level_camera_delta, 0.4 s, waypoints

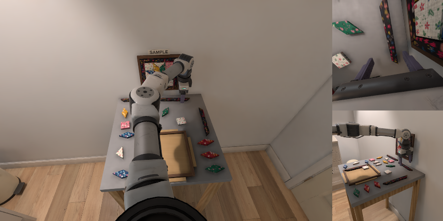R 91 581 689, 0 100 9, -1 -9 100, 80. Base. Head -4 46. Camera 640, 0 72 70, 100 0 0

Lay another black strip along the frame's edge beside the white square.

R475539503502501501500 B500500500
